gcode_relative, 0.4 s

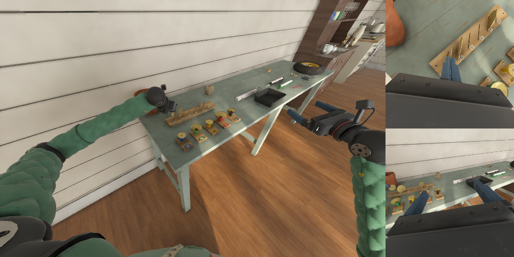R 629 -353 264, 93 35 -7, 36 -92 18, 110. L 763 237 103, 64 -8 -77, -15 -99 -2, 0. Camera 142 13 545, 73 11 -67, 15 -99 0

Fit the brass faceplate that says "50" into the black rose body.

T1 G91 G1 X0.4 Y0.0 Z-0.2
T2 G91 G1 X18.6 Y-58.1 Z48.5 A11.9 B-2.7 C-16.7 S0.0
